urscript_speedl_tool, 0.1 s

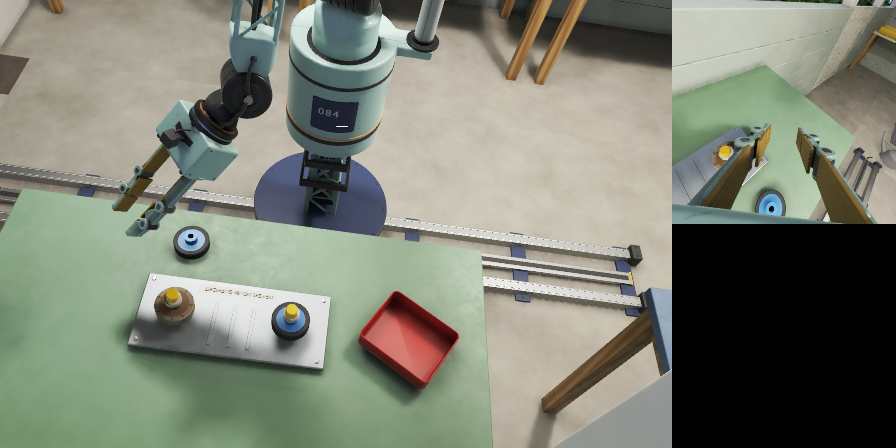R -287 955 661, -62 72 -32, -55 -10 83, 51. Camera 1171, 9 82 57, 99 -11 0

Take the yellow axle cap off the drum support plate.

speedl(in_tool([-0.064, -0.234, 0.046, 0.14, -0.32, 0.06]), a=5)
rq_move(187)
